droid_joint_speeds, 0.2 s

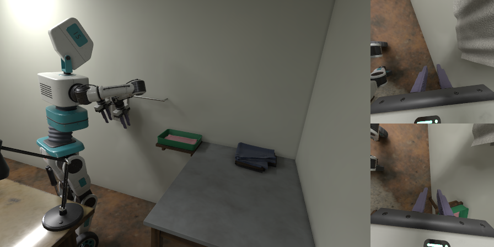R joints 103 37 -118 127 -116 66 -1, 426 -124 139, 35 5 -93, 92 13 36, 31. L joints 76 27 -91 125 56 -97 15, 396 78 138, 35 5 -93, 93 13 36, 30. Torso joints 402. Base. Camera -582 -1498 751, 74 59 -32, 64 -77 6

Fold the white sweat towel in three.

[0.00, 0.00, 0.00, 0.00, 0.00, 0.00, 0.00, 0.76, 0.00, 0.00, 0.00, 0.00, 0.00, 0.00, 0.00, 0.76, 0.000, 0.000, 0.000, 0.50]
